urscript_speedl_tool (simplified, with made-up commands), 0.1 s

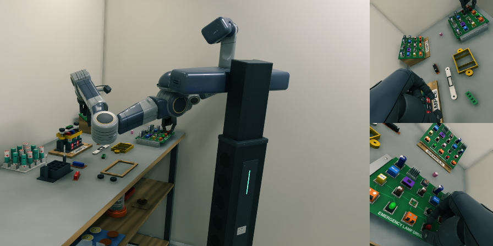R -36 604 2050, 0 100 4, -94 -2 33, 4, tips 15 34 125, 16 62 125, 7 45 63, -10 42 56, -22 41 51. L -369 482 1669, 1 100 0, -2 0 -100, 11, tips 15 -28 124, 15 -65 125, 6 -43 74, -10 -40 66, -21 -39 59. Base. Camera 650, 2 26 97, 100 -9 0

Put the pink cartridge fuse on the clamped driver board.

right: speedl(in_tool([0.000, 0.024, -0.048, 0.01, 0.00, 0.09]), a=5)
right: rq_move(229)
right: set_thumb([0.000, 0.000, 0.000])
right: set_index([0.000, 0.000, 0.000])
right: set_middle([0.000, -0.010, 0.032])
right: set_ring([0.000, -0.002, 0.023])
right: set_little([0.000, 0.000, 0.000])
left: speedl(in_tool([0.000, 0.000, 0.000, 0.00, 0.00, 0.00]), a=5)
left: rq_move(228)
left: set_thumb([0.000, 0.000, 0.000])
left: set_index([0.000, 0.000, 0.000])
left: set_middle([0.000, 0.000, 0.000])
left: set_ring([0.000, 0.000, 0.000])
left: set_little([0.000, 0.000, 0.000])
set_base([0.000, 0.000, 0.00])
